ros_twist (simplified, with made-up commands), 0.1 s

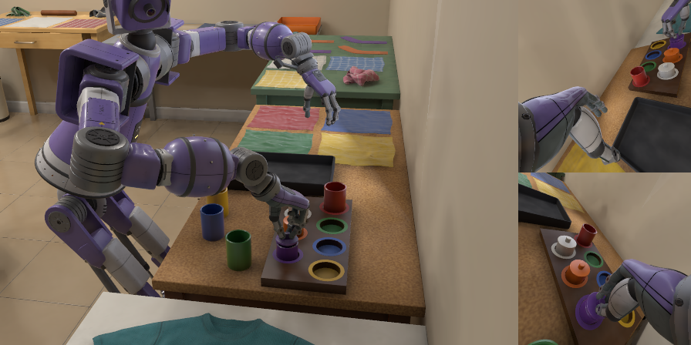R 488 -251 883, 0 0 -100, 83 56 0, 5, tips 15 32 124, 24 52 125, 6 51 124, -10 43 56. L 519 237 983, 0 0 -100, -82 58 0, 72, tips 15 -3 124, 24 -90 126, 6 -90 126, -10 -40 66. Base. Camera 613 -1281 1541, -16 88 -44, 99 17 -2

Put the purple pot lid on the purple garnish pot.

right_twist: {linear: {x: 0.000, y: -0.002, z: -0.018}, angular: {x: 0.00, y: 0.00, z: 0.00}}
right_gripper: {position: 0.000}
right_thumb: {thumb_x: 0.000, thumb_y: 0.000, thumb_z: 0.000}
right_index: {index_x: 0.000, index_y: 0.000, index_z: 0.000}
right_middle: {middle_x: 0.000, middle_y: 0.000, middle_z: 0.000}
right_ring: {ring_x: 0.000, ring_y: 0.000, ring_z: 0.000}
left_twist: {linear: {x: 0.000, y: 0.000, z: 0.000}, angular: {x: 0.00, y: 0.00, z: 0.00}}
left_gripper: {position: 0.072}
left_thumb: {thumb_x: 0.000, thumb_y: 0.000, thumb_z: 0.000}
left_index: {index_x: 0.000, index_y: 0.000, index_z: 0.000}
left_middle: {middle_x: 0.000, middle_y: 0.000, middle_z: 0.000}
left_ring: {ring_x: 0.000, ring_y: 0.000, ring_z: 0.000}
cmd_vel: {linear: {x: 0.000, y: 0.000}, angular: {z: 0.00}}
